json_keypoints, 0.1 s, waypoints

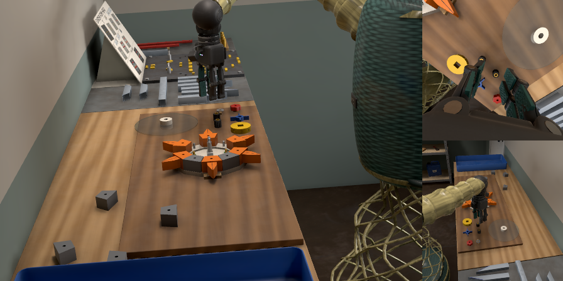R 583 -210 121, 1 0 -100, 54 -84 0, 43. Camera 562 1700 704, 2 -93 -36, -100 1 -6
{"arm": {"points": [582.3, -210.6, 240.9, 566.2, -183.6, 120.9, 600.1, -236.8, 121.0]}}

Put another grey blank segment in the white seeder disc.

{"arm": {"points": [599.2, -156.3, 240.8, 582.4, -128.7, 120.9, 618.3, -181.6, 120.7]}}
